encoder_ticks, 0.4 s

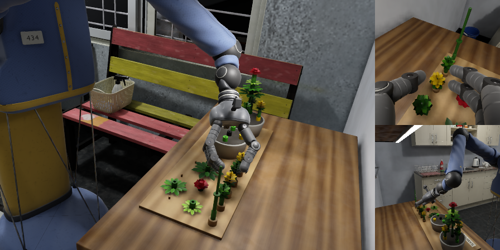R joints 117 -20 -135 80 -83 1 -43, 883 93 102, 55 -57 -62, -71 -70 1, 41, tips 0 -33 176, 15 31 178, -15 31 178. Torso joints 587. Base. Camera 1231 -528 571, -56 69 -46, 75 66 8
3375,1823,515,2958,1109,2055,1554,41,0,-33,176,15,31,178,-15,31,178,587,0,0,2048

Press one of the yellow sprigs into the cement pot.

3351,1822,502,2950,1117,2039,1562,42,0,-33,176,15,31,178,-15,31,178,588,0,0,2048
